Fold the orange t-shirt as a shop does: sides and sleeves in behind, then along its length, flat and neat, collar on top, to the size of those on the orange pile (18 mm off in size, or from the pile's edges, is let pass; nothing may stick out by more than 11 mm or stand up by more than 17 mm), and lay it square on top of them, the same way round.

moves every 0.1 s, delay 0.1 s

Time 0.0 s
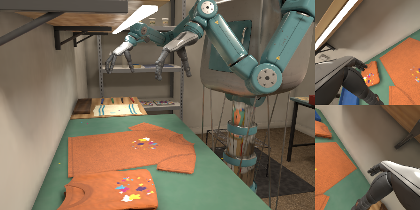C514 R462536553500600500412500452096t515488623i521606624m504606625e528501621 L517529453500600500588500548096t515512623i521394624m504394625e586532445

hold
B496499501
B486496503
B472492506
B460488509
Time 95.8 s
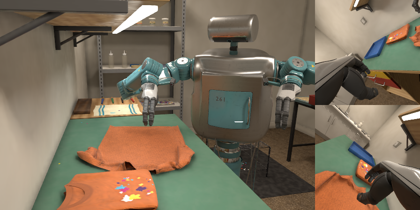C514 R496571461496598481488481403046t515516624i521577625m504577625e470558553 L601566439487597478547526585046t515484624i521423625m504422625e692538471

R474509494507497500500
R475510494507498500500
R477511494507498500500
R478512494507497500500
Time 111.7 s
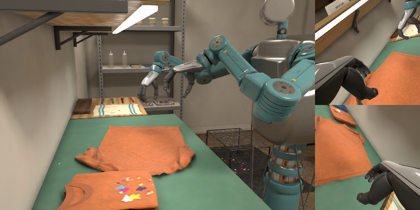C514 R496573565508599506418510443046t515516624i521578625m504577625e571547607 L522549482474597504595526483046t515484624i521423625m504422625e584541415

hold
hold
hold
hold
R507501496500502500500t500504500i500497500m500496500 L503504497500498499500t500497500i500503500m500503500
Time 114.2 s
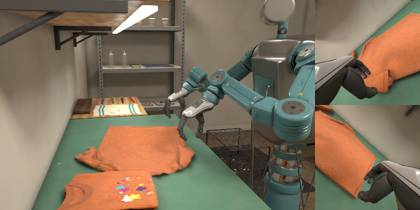C514 R527591545498600500400498497035t515522624i521572626m504572625e588572604 L535587466498600499594502533040t515481624i521426625m504425625e595555413

R500513500 L500514500
R500512500 L500512500
R500510500 L500509500
L500506500
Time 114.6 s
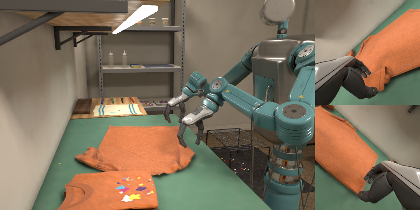C514 R527596545498600500400498498035t515522624i521572626m504572625e590574604 L535593466498600499594502533040t515481624i521426625m504425625e597557413

L500502500
R500500500
hold
L500500500
R500502499 L500502500
R501504498 L500505500
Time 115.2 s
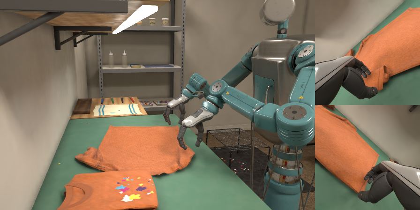C514 R527598545498600500400498498035t515522624i521572626m504572625e591574604 L535594466498600499594502533040t515481624i521426625m504425625e598557413

R501505498 L501508501
R501505498 L501509501
R501506498 L501510501
R501507499 L501510500
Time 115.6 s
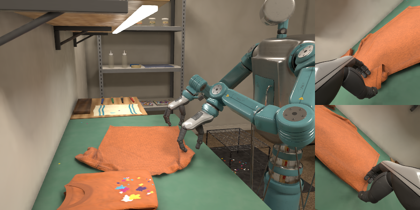C514 R527600545498600500400498498035t515522624i521572626m504572625e591575604 L535597467498600499594502533040t515481624i521426625m504425625e598559413

R501506499 L501510500
R500505500 L501510500
R500505500 L501508501
R500504500 L501506501
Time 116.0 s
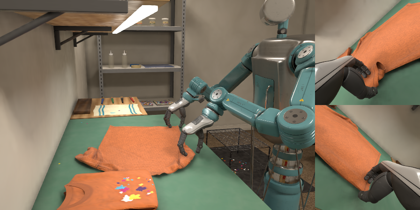C514 R527602544498600500400498498035t515522624i521572626m504572625e592576603 L535602467498600499594502533040t515481624i521426625m504425625e600560413

hold
L500504500i500499500
hold
hold
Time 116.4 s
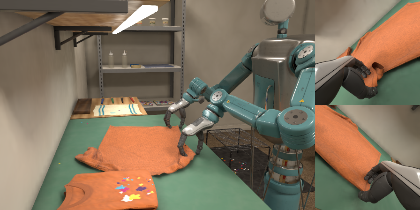C514 R527603544497600500400497498035t515522624i521572626m504572625e592576603 L535603467497600499594503533040t515481624i521426625m504426625e600560413

Ri500500499m501501501
Rt500503500i500496500m500498501 Lt500497500i500501501m500502501
R499502500t500506500i500495500m500496501 L501503501500500500500t500495500i500503500m500504500
R498502500i500496500m500495500 L502502501i500504500m500504500
R497502500t500505500i500494500m500495500 L502502501500500500500t500496500i500505500m500505500
R497502500t500505500i500494500m500495500 Lt500496500m500505500
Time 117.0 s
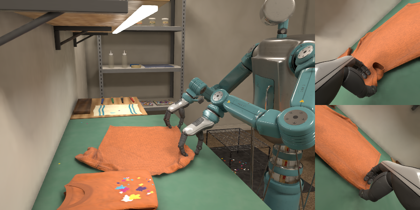C514 R526603544497600500400497498026t515527624i521568625m504568625e592576603 L535602467496600499594504533033t515477624i521428625m504429625e600561413

R497502500m500495500 L502503500t500496500i500505500
R497502500t500504500i500494500m500495500 Lt500496500i500506500m500505500
R497502500t500505500i500494500m500495500 Lt500496500m500505500
R497502500i500494500m500495500 L502503501t500496500i500507500m500505500
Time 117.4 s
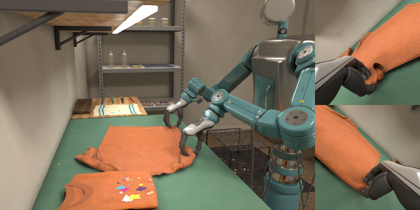C514 R525603544497600500400497498016t515531625i521562626m504563625e591575603 L535602467495600499594505533025t515472624i521430626m504434625e600561413

R497502500t500505500i500493500m500495500 L503503501t500496500i500502499m500505500
R497502500t500505499i500493499m500495500 Lt500496500m500505500
R497502500t500506499i500493499m500495500 Lt500496500m500505500
R498502500t500505500i500493499m500495500e497498501 Lt499496500m500505500
